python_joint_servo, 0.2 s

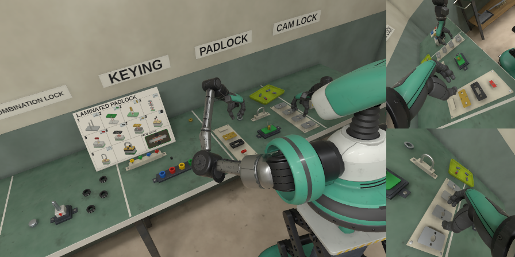R joints 87 55 -83 110 57 -65 48, 553 -162 915, 0 -1 -100, 98 20 0, 49, tips 15 14 124, 24 79 126, 6 79 125, -10 40 66, -21 39 60. L joints 63 42 -26 94 90 -99 -40, 512 199 1020, 1 0 -100, -20 98 -1, 19, tips 15 -30 124, 24 -64 126, 6 -64 125, -10 -40 66, -22 -39 59. Torso joints 226. Camera -357 510 1701, 78 -9 -62, -22 -97 -13
right.servo_j([1.527, 0.968, -1.443, 1.921, 0.992, -1.127, 0.845])
right.gripper.move(0.049)
right.move_thumb(0.015, 0.014, 0.124)
right.move_index(0.024, 0.079, 0.126)
right.move_middle(0.006, 0.079, 0.125)
right.move_ring(-0.010, 0.040, 0.066)
right.move_little(-0.021, 0.039, 0.060)
left.servo_j([1.091, 0.739, -0.452, 1.645, 1.562, -1.728, -0.694])
left.gripper.move(0.019)
left.move_thumb(0.015, -0.030, 0.124)
left.move_index(0.024, -0.064, 0.126)
left.move_middle(0.006, -0.064, 0.125)
left.move_ring(-0.010, -0.040, 0.066)
left.move_little(-0.022, -0.039, 0.059)
torso.move(0.226)

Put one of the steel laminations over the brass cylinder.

right.servo_j([1.517, 0.964, -1.447, 1.917, 0.980, -1.119, 0.850])
right.gripper.move(0.047)
right.move_thumb(0.015, 0.016, 0.124)
right.move_index(0.024, 0.078, 0.126)
right.move_middle(0.006, 0.078, 0.125)
right.move_ring(-0.010, 0.041, 0.066)
left.servo_j([1.092, 0.738, -0.453, 1.645, 1.561, -1.727, -0.693])
left.move_thumb(0.015, -0.031, 0.124)
left.move_little(-0.021, -0.039, 0.059)
